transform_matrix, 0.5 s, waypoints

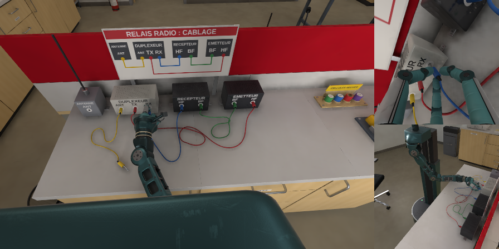R -97 620 44, 1 90 -44, -1 -44 -90, 16, tips 0 -16 152, 14 8 152, -14 8 152. Base. Head 86 52. Camera 35 74 653, 4 61 -79, 100 -7 0
matrix: 1.000 -0.006 0.009 -0.097 -0.011 -0.441 0.898 0.620 -0.002 -0.898 -0.441 0.044; gripper: 0.016; thumb: 0.000 -0.016 0.152; index: 0.014 0.008 0.152; middle: -0.014 0.008 0.152
base: 0.000 0.000 0.000
head: 1.499 0.909

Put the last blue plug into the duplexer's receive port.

matrix: 1.000 0.000 0.002 -0.098 -0.002 -0.409 0.912 0.622 0.000 -0.912 -0.409 0.044; gripper: 0.011; thumb: 0.000 -0.018 0.153; index: 0.010 0.006 0.153; middle: -0.009 0.005 0.153
head: 1.496 0.909
